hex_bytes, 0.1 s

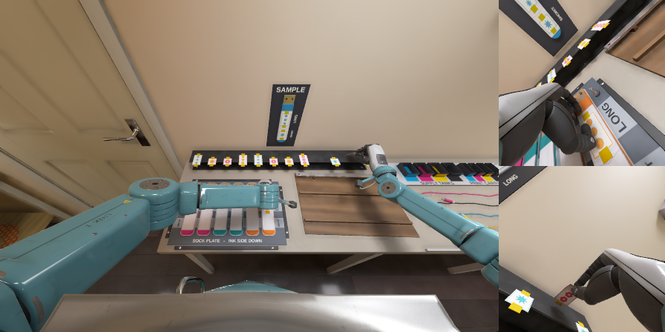R 459 498 493, 1 64 77, 13 -76 64, 0, tips 15 38 124, 17 50 125, 6 44 66. L 63 617 341, -1 100 -2, 1 -2 -100, 16, tips 17 -25 107, 17 -69 107, 6 -43 74. Base. Head 0 50. Camera 627, 0 77 64, 100 0 0

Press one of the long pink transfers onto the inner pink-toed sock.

800800800800800800FFF800800800800800800800800800800800800800800800D5C800800800800800800800800800800800800800800
